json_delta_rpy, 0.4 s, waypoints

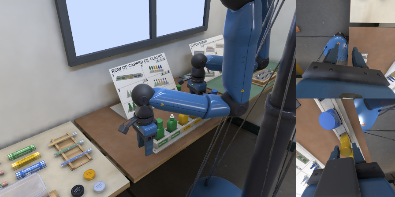R 252 -64 128, 0 0 -100, -81 59 0, 42. L 300 370 147, 0 0 -100, 86 -51 0, 43. Base. Camera -23 905 710, 43 -76 -49, -87 -48 -2

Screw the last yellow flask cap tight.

{"right": {"position": {"x": 0.6, "y": -0.1, "z": 1.8}, "rotation": {"roll": 0.1, "pitch": 0.2, "yaw": 24.9}, "grip": 0.50}, "left": {"position": {"x": 0.3, "y": 0.0, "z": 0.1}}, "base": {"forward": 0.0, "left": 0.1, "turn_left": 0.0}}
